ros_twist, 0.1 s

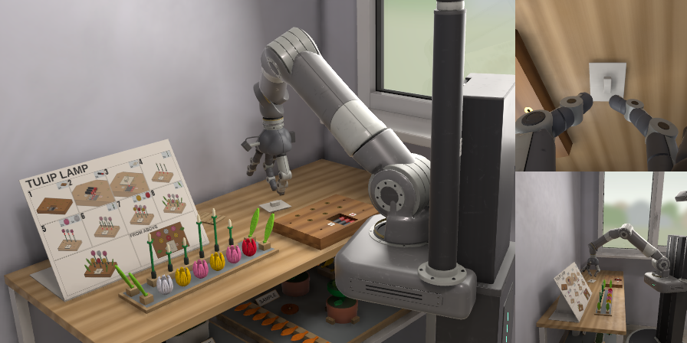R 548 -375 874, -2 1 -100, 79 -61 -2, 21, tips 0 -24 176, 30 124 157, 0 21 178, -30 125 157. Base. Camera -342 1381 1608, 45 -83 -33, -89 -46 -6

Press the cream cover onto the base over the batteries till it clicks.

twist: {linear: {x: 0.025, y: 0.001, z: -0.050}, angular: {x: -0.04, y: 0.03, z: 0.10}}
gripper: {position: 0.022}
thumb: {thumb_x: 0.000, thumb_y: 0.000, thumb_z: 0.000}
index: {index_x: 0.000, index_y: 0.000, index_z: 0.000}
middle: {middle_x: 0.000, middle_y: 0.000, middle_z: 0.000}
ring: {ring_x: 0.000, ring_y: 0.000, ring_z: 0.000}
cmd_vel: {linear: {x: 0.000, y: 0.000}, angular: {z: 0.00}}
